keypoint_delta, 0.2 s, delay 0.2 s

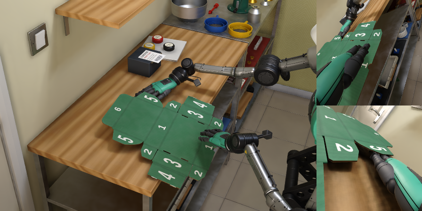R 9 1059 1424, -31 92 -25, -78 -40 -48, 28, tips 55 104 75, 26 141 101, 4 153 102, -18 145 97, -39 121 88. L 244 1030 1115, -6 99 13, 38 14 -91, 30, tips 56 -104 75, 27 -143 97, 5 -153 102, -18 -145 97, -39 -121 88. Base. Camera 1863, 1 59 81, 100 -2 0

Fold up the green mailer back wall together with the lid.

R501500500495499499502502503t500500500i500503496m500500500r500499500l499502497 L460489553496499535492490521t500500500i500500501m500500500r500500501l499499497
